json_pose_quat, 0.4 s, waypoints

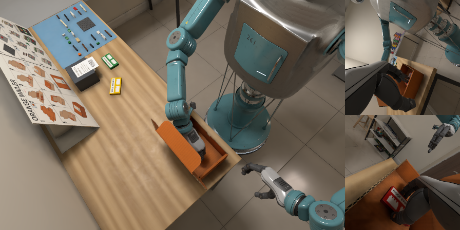R 526 81 19, 11 0 -99, 0 100 0, 47, tips 15 14 124, 21 76 126, 4 76 125. L 485 314 153, 29 -31 -91, 30 93 -22, 60, tips 15 -9 124, 21 -84 126, 4 -85 125. Base. Camera 728 265 892, -24 -38 -89, -77 63 -6
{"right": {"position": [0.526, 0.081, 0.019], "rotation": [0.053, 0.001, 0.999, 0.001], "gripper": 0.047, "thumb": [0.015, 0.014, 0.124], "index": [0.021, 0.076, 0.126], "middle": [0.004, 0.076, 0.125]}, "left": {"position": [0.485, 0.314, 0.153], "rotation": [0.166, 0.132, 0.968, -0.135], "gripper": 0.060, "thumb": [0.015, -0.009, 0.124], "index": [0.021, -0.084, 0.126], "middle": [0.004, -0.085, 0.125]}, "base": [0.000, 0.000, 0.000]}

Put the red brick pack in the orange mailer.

{"right": {"gripper": 0.064, "thumb": [0.015, 0.005, 0.124], "index": [0.021, 0.088, 0.126], "middle": [0.004, 0.087, 0.126]}, "left": {"thumb": [0.015, -0.010, 0.124], "middle": [0.004, -0.084, 0.125]}}
